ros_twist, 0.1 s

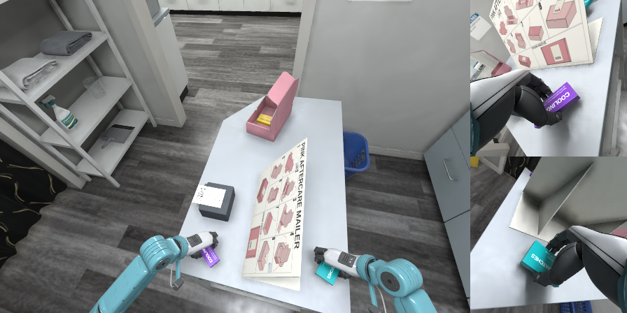R 533 -133 45, 0 0 -100, 32 95 0, 53, tips 15 10 124, 21 78 125, 4 79 125. L 452 261 46, 0 0 -100, -85 53 0, 35, tips 15 -19 124, 21 -69 125, 4 -70 125. Base. Camera 334 50 833, 53 26 -81, 34 -94 -8

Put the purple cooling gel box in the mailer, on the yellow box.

right_twist: {linear: {x: -0.025, y: -0.011, z: 0.026}, angular: {x: 0.00, y: 0.00, z: 0.00}}
right_gripper: {position: 0.038}
right_thumb: {thumb_x: 0.000, thumb_y: 0.000, thumb_z: 0.000}
right_index: {index_x: 0.000, index_y: 0.000, index_z: 0.000}
right_middle: {middle_x: 0.000, middle_y: 0.000, middle_z: 0.000}
left_twist: {linear: {x: -0.011, y: -0.008, z: 0.034}, angular: {x: 0.00, y: 0.00, z: 0.00}}
left_gripper: {position: 0.021}
left_thumb: {thumb_x: 0.000, thumb_y: 0.000, thumb_z: 0.000}
left_index: {index_x: 0.000, index_y: 0.000, index_z: 0.000}
left_middle: {middle_x: 0.000, middle_y: 0.000, middle_z: 0.000}
cmd_vel: {linear: {x: 0.000, y: 0.000}, angular: {z: 0.00}}
